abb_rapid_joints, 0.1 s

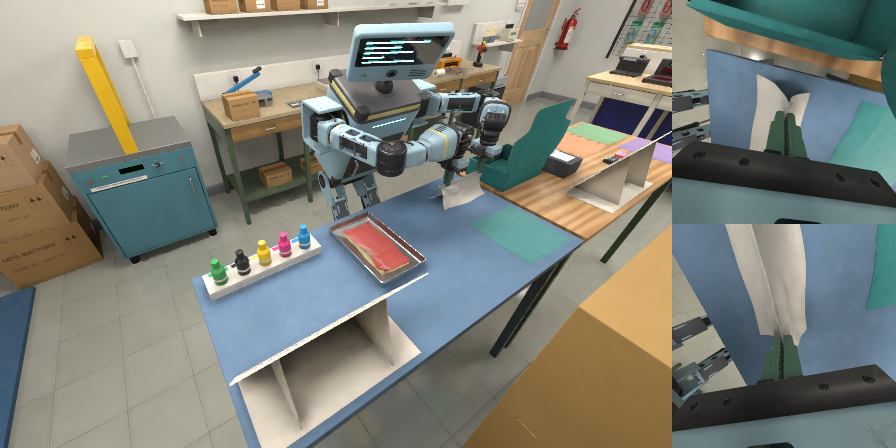R joints 113 -7 -85 85 87 -95 2, 408 122 102, -1 -1 -100, 100 -1 -1, 2. L joints 112 70 -84 124 -90 93 -35, 410 321 104, 0 0 -100, 100 1 0, 2. Torso joints 410. Base. Camera 1058 -820 740, -66 41 -63, 54 84 -1
T_ROB_R: MoveAbsJ [113.0,-6.8,-85.3,85.2,86.8,-95.3,2.3], vmax, fine, tool0;
T_ROB_R: g_MoveTo 2.3;
T_ROB_L: MoveAbsJ [112.5,69.6,-83.8,124.0,-89.7,92.7,-35.2], vmax, fine, tool0;
T_ROB_L: g_MoveTo 2.3;
Set_torso [410.2];
Set_base [0.0,0.0,0.0];

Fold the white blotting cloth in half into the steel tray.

T_ROB_R: MoveAbsJ [115.3,-7.0,-84.1,84.8,89.0,-96.6,2.3], vmax, fine, tool0;
T_ROB_R: g_MoveTo 3.1;
T_ROB_L: MoveAbsJ [114.4,69.3,-82.2,123.7,-87.2,95.2,-35.0], vmax, fine, tool0;
T_ROB_L: g_MoveTo 3.2;
Set_base [0.1,-0.1,0.0];
